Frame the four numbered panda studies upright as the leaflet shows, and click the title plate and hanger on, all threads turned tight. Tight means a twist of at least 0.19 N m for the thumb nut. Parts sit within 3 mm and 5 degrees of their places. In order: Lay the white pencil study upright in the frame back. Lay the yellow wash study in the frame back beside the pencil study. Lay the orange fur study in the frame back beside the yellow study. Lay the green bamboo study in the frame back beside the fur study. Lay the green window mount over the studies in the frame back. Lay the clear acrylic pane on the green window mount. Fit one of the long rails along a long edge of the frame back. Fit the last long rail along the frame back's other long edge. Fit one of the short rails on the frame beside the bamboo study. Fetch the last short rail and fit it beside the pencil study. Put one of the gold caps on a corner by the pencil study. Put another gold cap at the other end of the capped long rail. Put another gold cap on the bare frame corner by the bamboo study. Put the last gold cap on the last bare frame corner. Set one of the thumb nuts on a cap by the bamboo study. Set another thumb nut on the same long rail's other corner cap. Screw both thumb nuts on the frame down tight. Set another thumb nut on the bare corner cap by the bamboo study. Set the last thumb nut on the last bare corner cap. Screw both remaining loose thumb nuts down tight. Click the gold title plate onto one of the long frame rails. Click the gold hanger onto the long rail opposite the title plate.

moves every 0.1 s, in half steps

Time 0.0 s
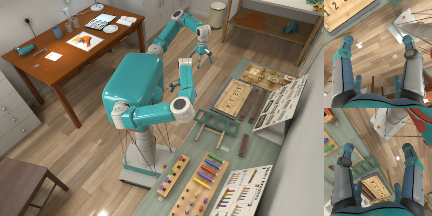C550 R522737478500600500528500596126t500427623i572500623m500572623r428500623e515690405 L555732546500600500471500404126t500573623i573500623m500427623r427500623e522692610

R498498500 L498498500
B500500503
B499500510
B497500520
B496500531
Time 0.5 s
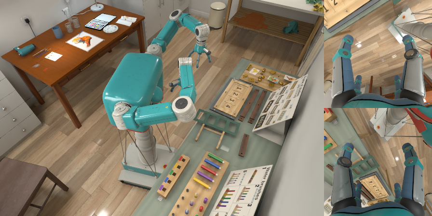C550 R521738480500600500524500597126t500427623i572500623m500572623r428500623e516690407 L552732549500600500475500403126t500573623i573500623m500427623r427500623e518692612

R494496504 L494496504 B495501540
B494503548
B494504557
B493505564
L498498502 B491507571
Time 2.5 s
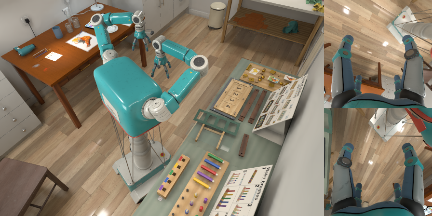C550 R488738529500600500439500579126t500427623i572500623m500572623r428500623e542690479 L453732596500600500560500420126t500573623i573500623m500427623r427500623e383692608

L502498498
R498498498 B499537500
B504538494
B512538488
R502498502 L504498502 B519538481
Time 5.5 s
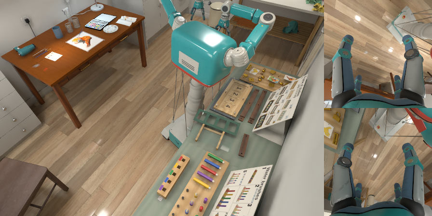C550 R606738632499600500435500576126t500427623i572500623m500572623r428500623e661690585 L567732697500600500564500423126t500573623i573500623m500427623r427500623e494692704

B517514477
B509514477
B502514476
B498513481
B497512486
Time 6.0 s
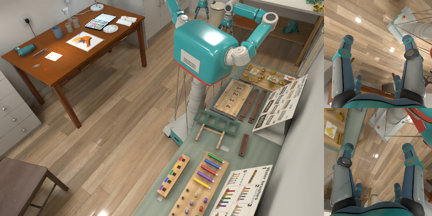C550 R611737633500600500438500579126t500427623i572500623m500572623r428500623e665690585 L575732699500600500561500420126t500573623i573500623m500427623r427500623e504692710

R498498498 L498498498 B497511483
B496511476
B496510470
B496509466
B497508459
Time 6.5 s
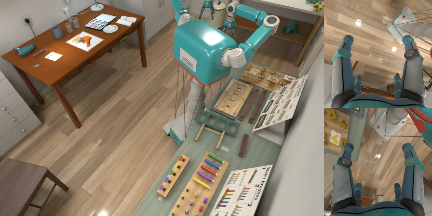C550 R615737628500600500446500584126t500427623i572500623m500572623r428500623e665690575 L586732698500600500553500415126t500573623i573500623m500427623r427500623e516692716

L502498500 B497506453
B497505445
B498503440
B498501437
B499499432
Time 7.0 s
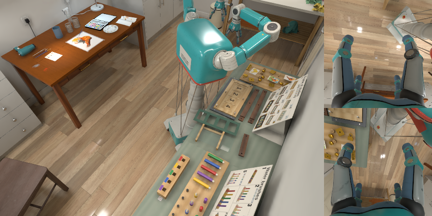C550 R623738616500600500467500595126t500427623i572500623m500572623r428500623e660690556 L611732691500600500531500405126t500573623i573500623m500427623r427500623e544692725

R500498498 L500498498 B500497428
B500495423
B500494420
B501491418
B502489418
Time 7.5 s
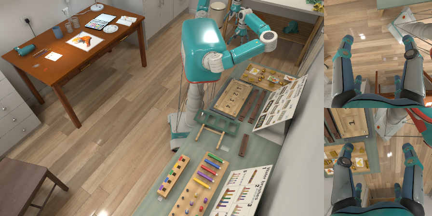C550 R630737599500600500496500600126t500427623i572500623m500572623r428500623e648690531 L640732675500600500503500400126t500573623i573500623m500427623r427500623e586692726

L502498498 B501487418
R500498498 B500484420
B500481423
B500478426
B499476430
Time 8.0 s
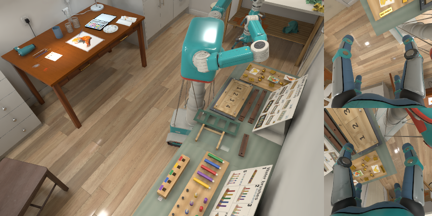C550 R635738579500600500527500596126t500427623i572500623m500572623r428500623e630690509 L668732648500600500471500404126t500573623i573500623m500427623r427500623e632692714

B498473431
B498471431
B498468436
L500498498 B498466440
B498464446
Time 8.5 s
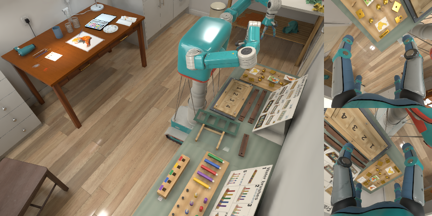C550 R633738563500600500551500586126t500427623i572500623m500572623r428500623e609690495 L682732621500600500448500414126t500573623i573500623m500427623r427500623e668692691

B497461457
B497459463
L496496506 B497458460
B497456463
R500498498 B498455466
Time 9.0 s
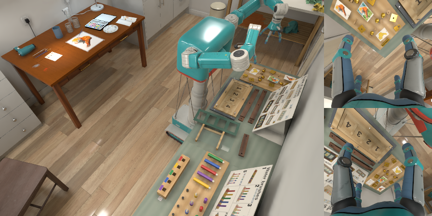C550 R631738554500600501563500578126t500427623i572500623m500572623r428500623e597690491 L688732604500600500436500423126t500573623i573500623m500427623r427500623e683692677

B499454462
B500453474
L500498500 B501452485
hold
hold
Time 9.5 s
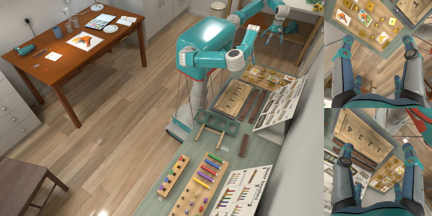C550 R629737552500600500567500574126t500427623i572500623m500572623r428500623e591690490 L688732599500600500432500427126t500573623i573500623m500427623r427500623e688692671

hold
hold
hold
R498496504
hold
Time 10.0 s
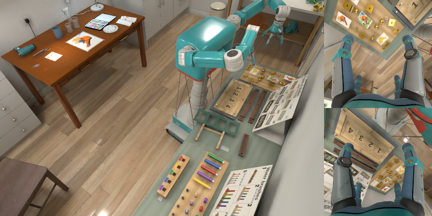C550 R628737551500600500568500573126t500427623i572500623m500572623r428500623e589690490 L688732597500600500431500428126t500573623i573500623m500427623r427500623e689692669

hold
B500500500
Li502500499r498500499
Li508500496r492500496
R502498506500498500500 L500496508500498500500i514500492r486500492
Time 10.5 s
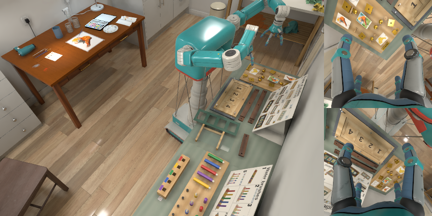C550 R627737552500600500569500573126t500427623i572500623m500572623r428500623e587690491 L688731597500600500430500428126t500573623i577500621m500427623r423500621e690692668

L502500508i519500488r481500488
L496498506i514500491r486500491
R492496502 L494496500i510500493r490500493
R496498498 L498496496i505500496r495500496
L502498494i503500497r497500497
